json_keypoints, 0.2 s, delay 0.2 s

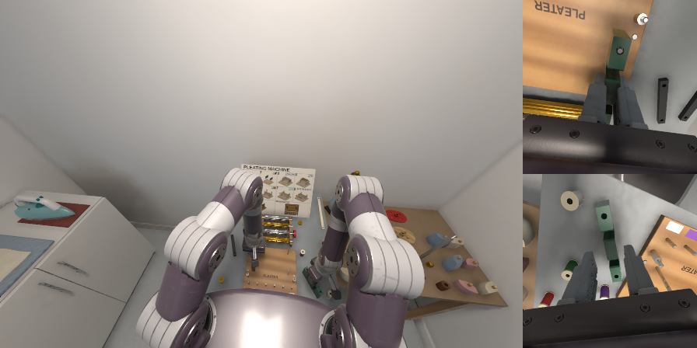R 272 -197 96, 1 0 -100, -51 86 0, 36. L 346 70 92, -1 0 -100, 1 100 0, 15. Base. Camera 25 7 919, 72 7 -69, 10 -100 0
{"right": {"points": [271.0, -197.6, 215.6, 286.0, -221.3, 95.6, 257.3, -172.9, 95.6]}, "left": {"points": [347.2, 70.0, 212.2, 346.4, 87.6, 92.2, 346.2, 52.1, 92.2]}, "base": [0.0, 0.0, 0.000]}

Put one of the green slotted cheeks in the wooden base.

{"right": {"points": [271.2, -197.7, 215.5, 286.2, -221.4, 95.5, 257.5, -173.0, 95.5]}, "left": {"points": [346.9, 70.3, 202.0, 346.2, 83.3, 82.0, 346.1, 56.8, 82.0]}}
